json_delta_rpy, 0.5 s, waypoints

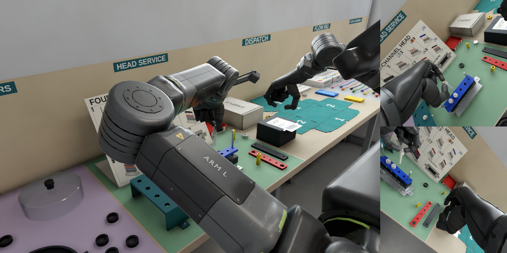R 445 -271 1051, 0 0 -100, 98 18 0, 13, tips 17 27 106, 18 67 108, 6 43 74, -10 40 66, -21 39 59. L 519 -45 1029, -3 -8 -100, -92 38 0, 4, tips 18 -33 107, 18 -58 108, 7 -45 62, -10 -43 56, -22 -42 51. Base. Camera -10 476 1390, 70 -57 -43, -64 -77 -4

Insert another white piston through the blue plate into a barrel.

{"right": {"position": {"x": 0.3, "y": 0.5, "z": 0.1}, "grip": 0.14, "thumb": {"thumb_x": -0.7, "thumb_y": -0.1, "thumb_z": -0.5}, "index": {"index_x": 0.0, "index_y": -0.2, "index_z": -0.1}, "middle": {"middle_x": 0.2, "middle_y": 0.6, "middle_z": -0.3}, "ring": {"ring_x": 0.0, "ring_y": -0.1, "ring_z": -0.2}, "little": {"little_x": -0.4, "little_y": 0.0, "little_z": -0.6}}, "left": {"position": {"x": -16.5, "y": -38.4, "z": -22.0}, "rotation": {"roll": -0.3, "pitch": 0.1, "yaw": 2.8}, "grip": 0.00, "thumb": {"thumb_x": -0.1, "thumb_y": -5.3, "thumb_z": -2.6}, "index": {"index_x": 1.4, "index_y": 6.8, "index_z": -3.6}, "middle": {"middle_x": 0.0, "middle_y": 0.8, "middle_z": 0.4}, "ring": {"ring_x": -0.1, "ring_y": -0.3, "ring_z": -0.2}, "little": {"little_x": 0.7, "little_y": 0.8, "little_z": 0.6}}, "base": {"forward": 0.1, "left": 0.3, "turn_left": 0.0}}
